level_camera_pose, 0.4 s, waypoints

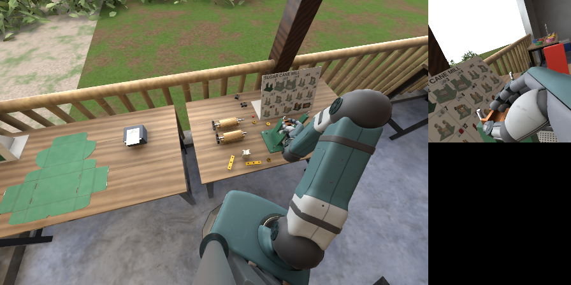R 407 663 503, -22 41 88, 95 -13 30, 21, tips 15 29 124, 22 62 126, 4 66 125. Base. Head 26 61. Camera 1626, 0 87 49, 100 0 0
R602666376478541588595487530021t500500500i500500500m500500500 B500500500 E500500

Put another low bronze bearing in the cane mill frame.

R602668376478542588595487530000t500516496i499488496m501490496
